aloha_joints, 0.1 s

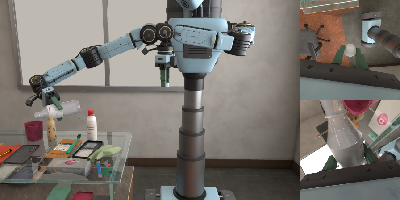R joints -8 69 -1 38 -39 88 -12, 295 -636 106, 56 65 -51, -49 -24 -84, 63. L joints 84 -14 -81 77 82 -100 161, 351 -161 258, 0 2 -100, -94 34 1, 31. Torso joints 392. Camera 1553 -185 493, -97 -3 -25, -3 100 0
[1.466, -0.250, -1.409, 1.347, 1.430, -1.745, 2.807, 0.28, -0.140, 1.200, -0.025, 0.670, -0.673, 1.531, -0.212, 0.57, 0.392]

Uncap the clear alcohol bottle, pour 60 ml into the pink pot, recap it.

[1.466, -0.250, -1.410, 1.348, 1.430, -1.745, 2.807, 0.23, -0.452, 1.225, 0.173, 0.874, -0.582, 1.335, -0.319, 0.53, 0.392]
